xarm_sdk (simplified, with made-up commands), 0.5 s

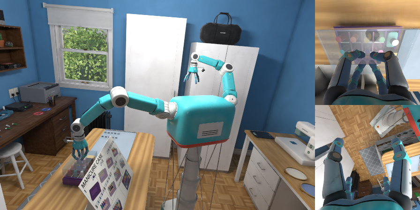R 394 -141 524, 0 0 -100, 0 100 0, 126, tips 0 -73 123, 72 0 123, 0 72 123, -72 0 123. L 48 792 124, -2 0 -100, 94 34 -2, 18, tips 0 17 122, 17 0 123, 0 -14 122, -13 0 122. Base. Camera -978 747 824, 87 -37 -33, -36 -93 8
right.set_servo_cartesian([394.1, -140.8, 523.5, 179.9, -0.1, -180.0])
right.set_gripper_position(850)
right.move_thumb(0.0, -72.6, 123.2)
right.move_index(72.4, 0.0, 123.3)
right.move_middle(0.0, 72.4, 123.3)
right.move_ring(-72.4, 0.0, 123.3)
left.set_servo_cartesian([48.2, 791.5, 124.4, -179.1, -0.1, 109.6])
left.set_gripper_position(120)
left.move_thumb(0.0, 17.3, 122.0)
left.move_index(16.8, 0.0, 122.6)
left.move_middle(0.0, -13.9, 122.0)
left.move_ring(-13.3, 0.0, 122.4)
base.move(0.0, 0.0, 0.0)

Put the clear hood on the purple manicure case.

right.set_servo_cartesian([394.3, -141.0, 523.4, 179.9, -0.2, -180.0])
left.set_servo_cartesian([52.9, 794.4, 118.7, -176.8, 1.2, 109.1])
left.set_gripper_position(21)
left.move_thumb(0.0, 1.8, 113.6)
left.move_index(-8.2, -3.0, 107.6)
left.move_middle(0.0, 8.1, 108.0)
left.move_ring(10.7, -3.0, 106.4)
base.move(0.1, 0.1, 0.0)
